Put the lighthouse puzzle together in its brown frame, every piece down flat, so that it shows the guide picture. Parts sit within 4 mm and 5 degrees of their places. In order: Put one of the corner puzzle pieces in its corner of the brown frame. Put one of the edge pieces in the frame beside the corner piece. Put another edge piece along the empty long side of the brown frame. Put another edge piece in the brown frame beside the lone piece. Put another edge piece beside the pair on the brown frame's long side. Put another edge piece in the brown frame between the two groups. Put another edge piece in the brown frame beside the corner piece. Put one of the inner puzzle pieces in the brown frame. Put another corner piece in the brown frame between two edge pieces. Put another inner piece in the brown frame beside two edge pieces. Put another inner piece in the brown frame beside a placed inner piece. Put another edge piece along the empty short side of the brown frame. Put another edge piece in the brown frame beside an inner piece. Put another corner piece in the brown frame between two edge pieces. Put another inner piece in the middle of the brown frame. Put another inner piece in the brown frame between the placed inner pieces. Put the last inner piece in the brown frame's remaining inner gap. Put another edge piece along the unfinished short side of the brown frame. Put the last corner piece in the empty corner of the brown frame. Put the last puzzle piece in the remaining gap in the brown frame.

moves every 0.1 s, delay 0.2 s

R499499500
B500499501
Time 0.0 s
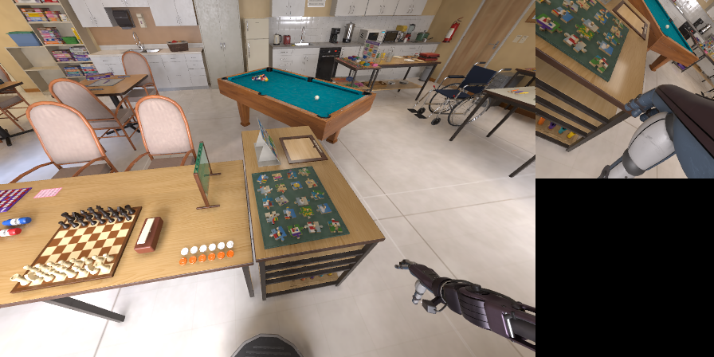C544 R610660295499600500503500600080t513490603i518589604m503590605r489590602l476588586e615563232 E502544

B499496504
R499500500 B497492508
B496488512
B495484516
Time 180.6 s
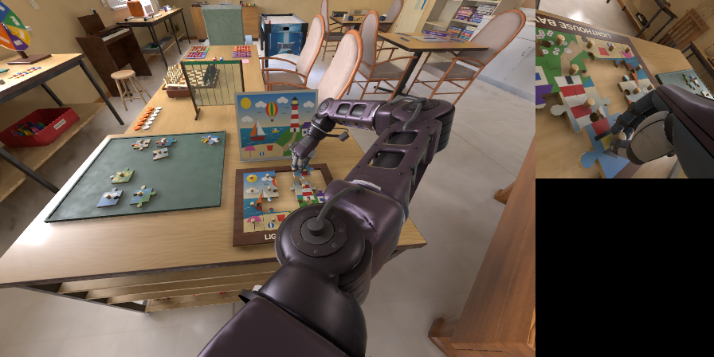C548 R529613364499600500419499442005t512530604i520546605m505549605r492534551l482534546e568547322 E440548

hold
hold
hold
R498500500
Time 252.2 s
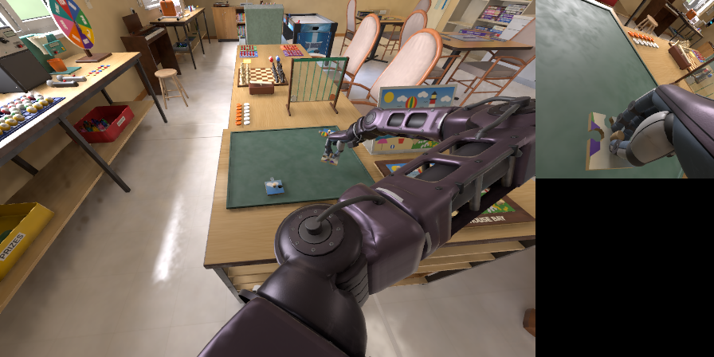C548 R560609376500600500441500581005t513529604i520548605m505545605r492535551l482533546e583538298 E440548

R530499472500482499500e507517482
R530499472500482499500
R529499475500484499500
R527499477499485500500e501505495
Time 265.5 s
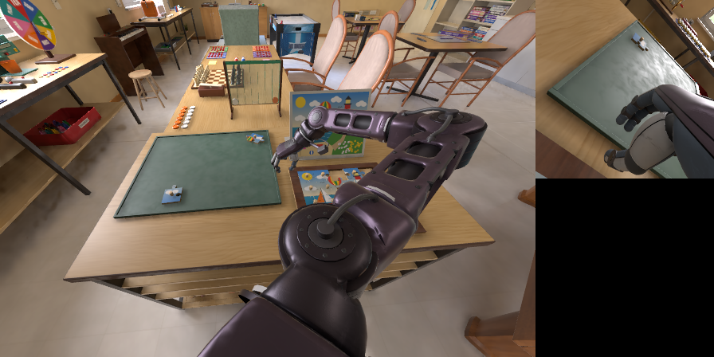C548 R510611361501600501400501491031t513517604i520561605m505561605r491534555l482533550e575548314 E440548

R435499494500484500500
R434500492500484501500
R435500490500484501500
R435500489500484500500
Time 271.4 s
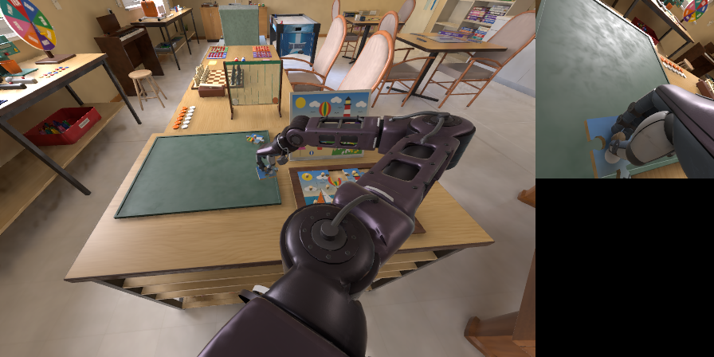C548 R500610360499600500418499557005t513529604i520547606m506547605r492535551l482534546e575550314 E440548

R563500507500533499500
R564501506499534499500
R563499506500534500500
R564500506500534500500e509505474
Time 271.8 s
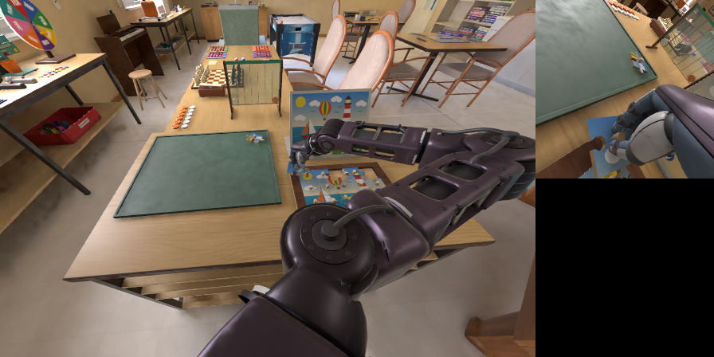C548 R527609364499600500454500589005t513529604i520547606m506547605r492535551l482534546e585548297 E440548

R563500505500533499500e507507479
R563500504499533499500e505506483
R563501503500534499500
R564501503500534499500
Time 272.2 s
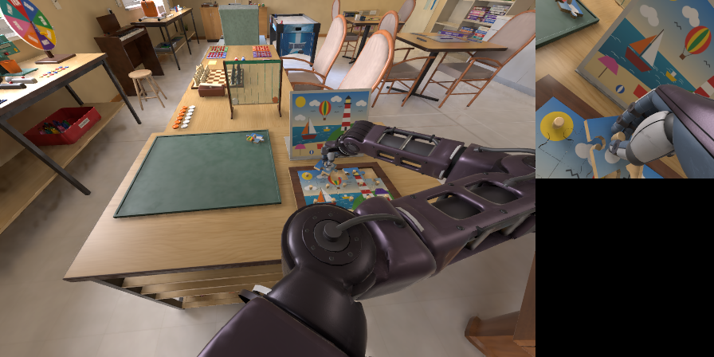C548 R554610366499600500501500600005t513529604i520547606m506547605r492535551l482534546e589551286 E440548

R560501502500531499500
R554502501499528499500
R543504501500523499500
R528507501500516499500
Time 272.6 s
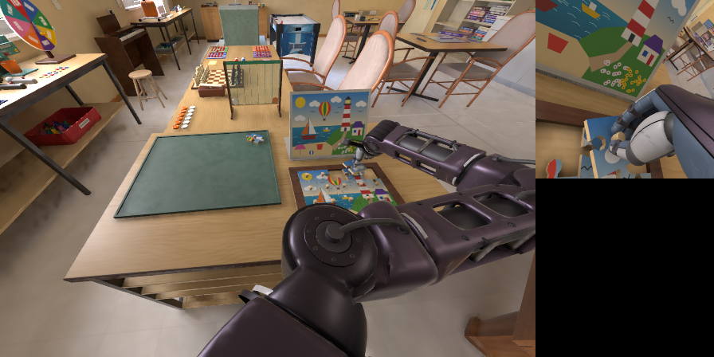C548 R580610367499600500546501589005t513529604i520547606m506547605r492535551l482534546e590552282 E440548

R515507501500509499500
hold
R500500500500501500500
hold
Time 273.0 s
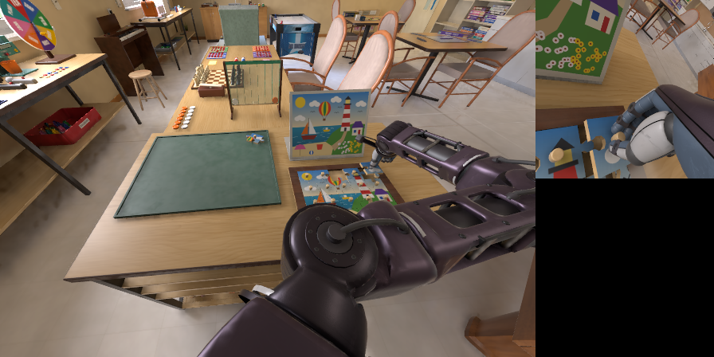C548 R594613367499600500567501574005t513529604i520547606m506547605r492535551l482534546e590554283 E440548

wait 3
R497500500
hold
R497499500
R498499500
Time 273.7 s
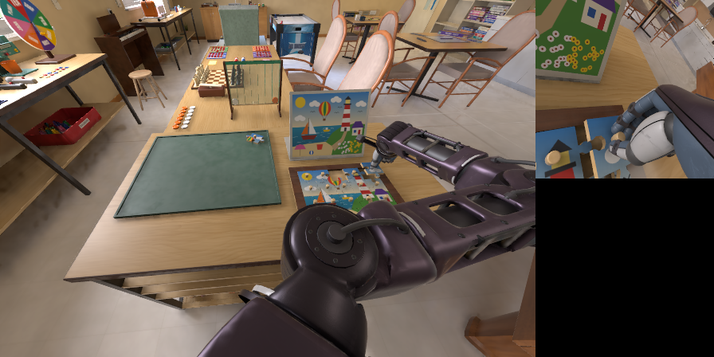C548 R595613368499600500568501574005t513529604i520547606m506547605r492535551l482534546e589554284 E440548

hold
hold
R499500500t501504499m500498500
R499503500501499500500
R499505500
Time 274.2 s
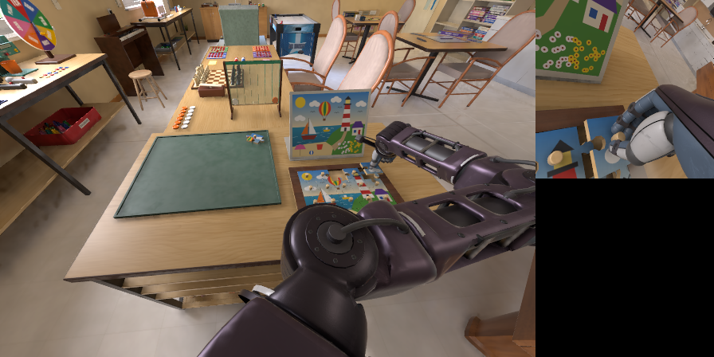C548 R594613368499600500567501574005t513529604i520547606m506547605r492535551l482534546e589554284 E440548

R499505500501499500500
R499505500
R499505500
R499506500
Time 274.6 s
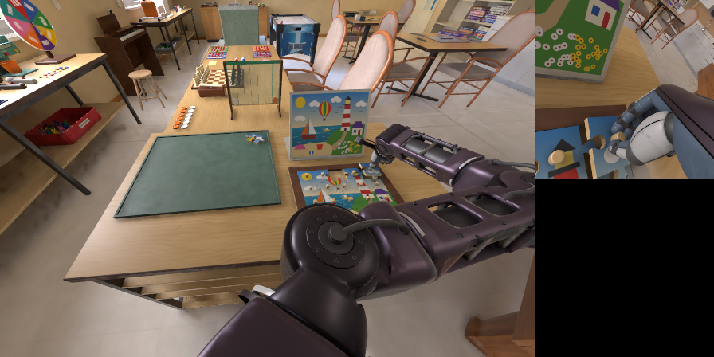C548 R594615368499600501567500575006t513529604i520547606m506547606r492535551l482534546e589555284 E440548

R498505500
R498504499
R499503499
R499503499
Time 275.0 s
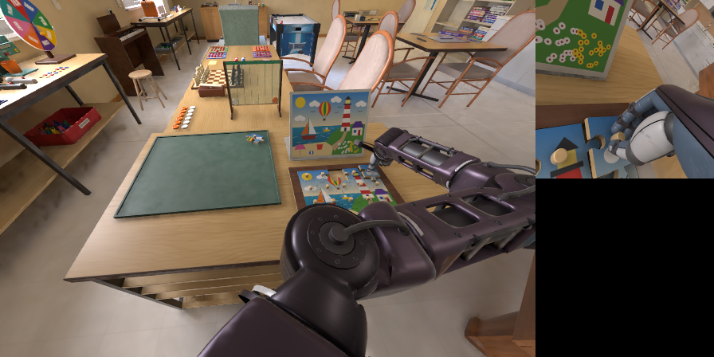C548 R594618368499600501566500575006t513529604i520547606m506547606r492535551l482534546e589556284 E440548

R499503500
R499504500e499507501
R499505499
R499504499
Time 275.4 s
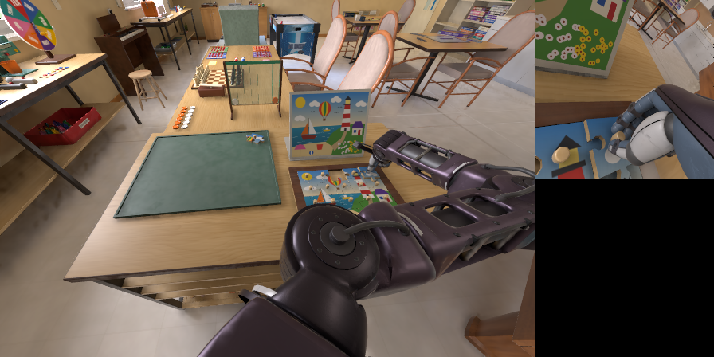C548 R594619368499600501566500575006t513529604i520547606m506547606r492535551l482534546e589557284 E440548

R499499500
R499499500500500500500
hold
hold
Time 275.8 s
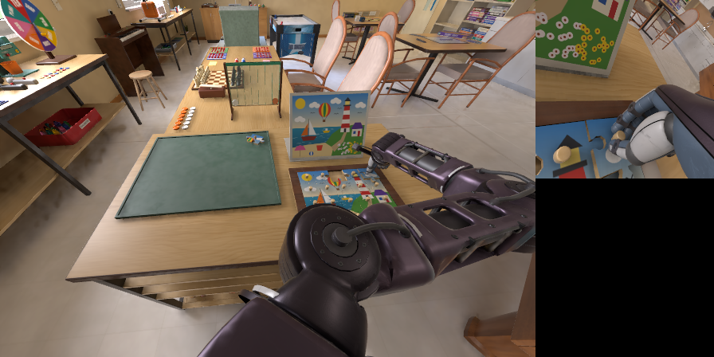C548 R594621368499600501566500575005t514529604i520547606m506547606r492535551l482534546e589560285 E440548

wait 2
R499500499
R499501499
R500503499
R500504499
hold
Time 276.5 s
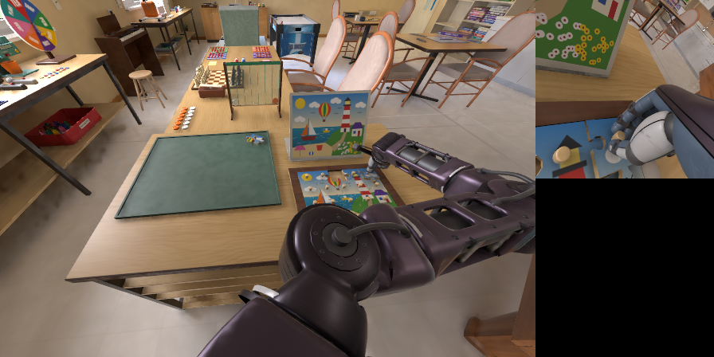C548 R594621368499600502566500575005t514529604i520547606m506547606r492535551l482534546e589560284 E440548

hold
R499500500
hold
hold
hold
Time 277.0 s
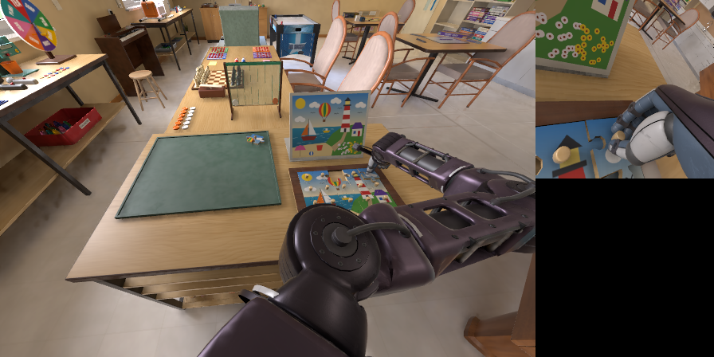C548 R594621368499600501566500575005t514529604i520547606m506547606r492535551l482534546e589559284 E440548

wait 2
R499498499501500500500t499503499m499498498
R499496498503499500500
R499494498507498501500e502499491
R499494497509498501500e503498485
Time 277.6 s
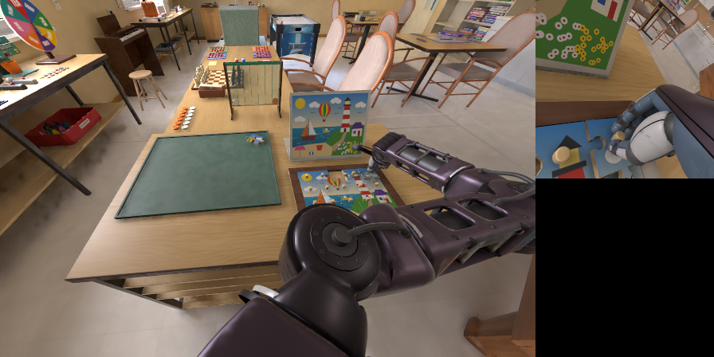C548 R594621368499600502566499575006t513529604i520547606m505547605r492535551l482534546e589559284 E440548

R500496498509498500500e502499489
R499497498507498500500e502495491
hold
hold
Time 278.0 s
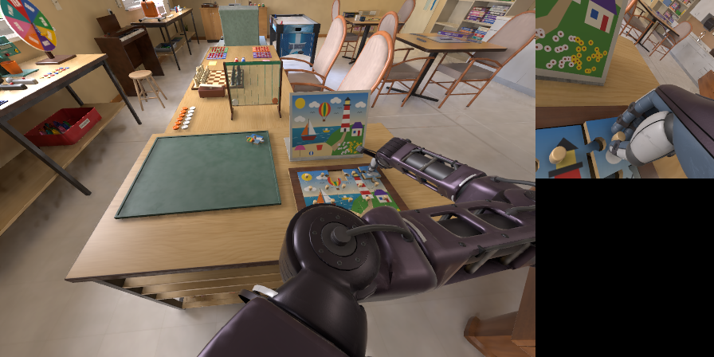C548 R595619368498599514564491576005t513529604i520547606m505547605r492535551l482534546e590559279 E440548

R499499500501500500500t500504499m500499500
hold
hold
hold
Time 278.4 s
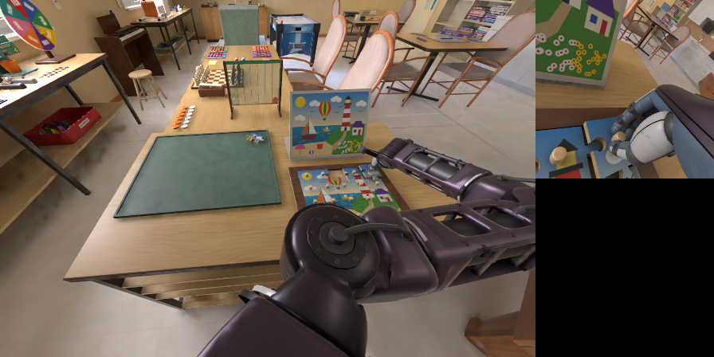C548 R595617368497599516563489577006t513529604i520547606m505547605r492535551l482534546e591556278 E440548

R498500500498502500500e499494508
R498501500495505500500e498485516
R499503501495505499500
R499503502497503499500e497488514
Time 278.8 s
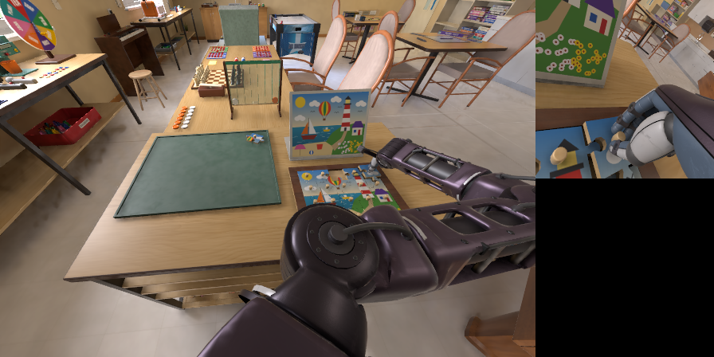C548 R594618368497599514565491575006t512529604i520547606m505547605r492535551l482534546e590556278 E440548

R499502502e498490509
R497500500e498490507
R496500499e498491506
R497500497e499493502
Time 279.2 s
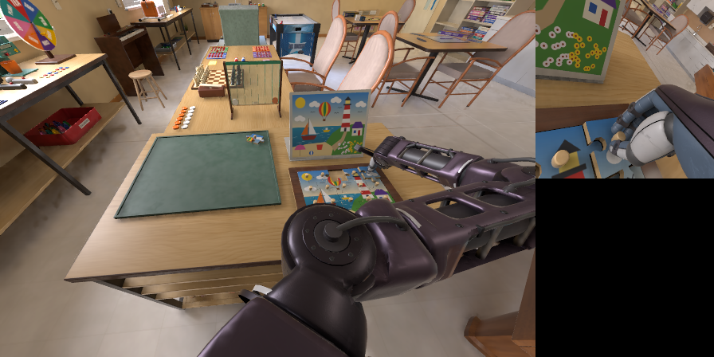C548 R595620368498599511568493573005t512529604i520547606m505547605r492535551l482534546e590551283 E440548

R499499497e499493502
R501499498e499494502
R501500500e498494506
R499501501
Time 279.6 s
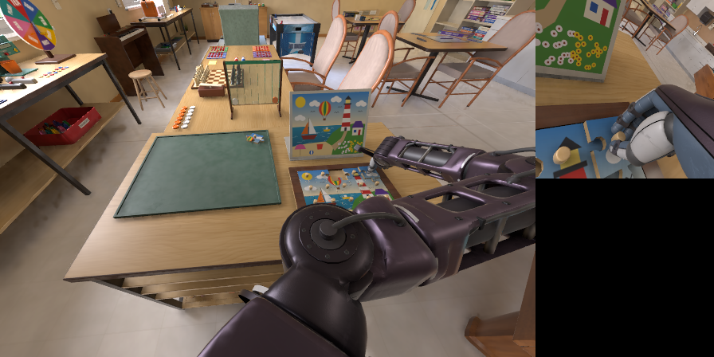C548 R594619367499599511568493573005t512529604i520547606m505547605r492535551l482534546e589547284 E440548

R498503501
R498504500
R499503500500501500500
hold
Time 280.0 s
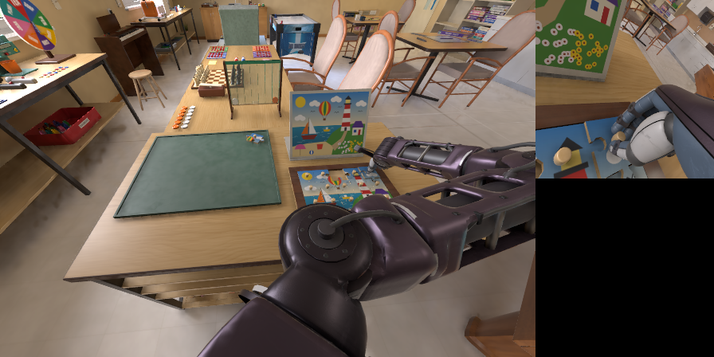C548 R594620368499599511568493573005t512529604i520547606m505547605r492535551l482534546e589546286 E440548

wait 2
Rt500502500m500499500
Rt501500500i500499500m500499500
Rt500498500i500502500m500502500
R498499500t500496500i500505500m500505500
R498498500t500489500i501513500m500513500r500500501l500500501
R499496500i500513500m500513500r500499502l500499502
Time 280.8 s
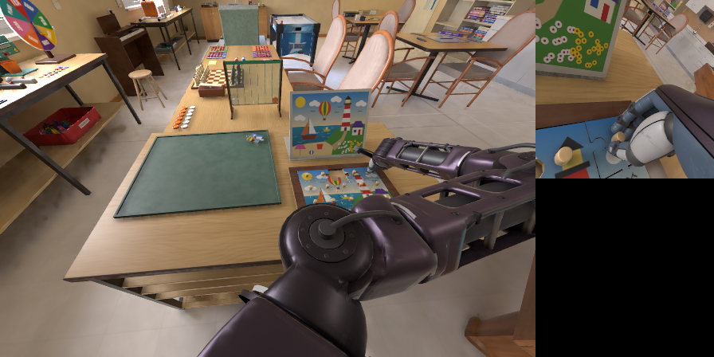C548 R594621368499599511568493573008t513527604i520548606m505548605r492535551l482534546e589547286 E440548

R499491499t500494500m500509500r500499503
R497486498i499503500l500499502
R488483495500499499500r500500502
R474484491500497499500l501500501
